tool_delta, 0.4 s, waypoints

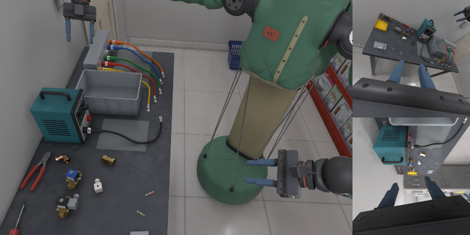R -324 529 847, -1 76 -65, 98 15 16, 68. L 245 590 346, -79 53 32, 18 -29 94, 38. Camera 940, 5 74 67, 100 -7 0

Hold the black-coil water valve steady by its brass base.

R445490648498524459500 L525459611493513468500
